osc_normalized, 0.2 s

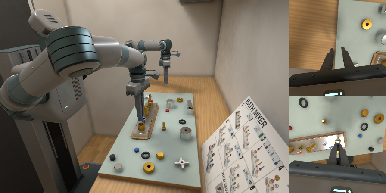R 495 -17 137, 0 0 -100, -26 -97 0, 7. L 543 494 113, 0 0 -100, 26 -97 0, 29. Base. Camera 713 -698 556, -25 87 -42, 97 25 -5

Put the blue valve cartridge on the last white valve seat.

[-0.001, -0.001, -0.055, 0.000, 0.000, 0.000, 0.99, 0.000, 0.000, 0.000, 0.000, 0.000, 0.000, 0.55, 0.000, 0.000, 0.000]
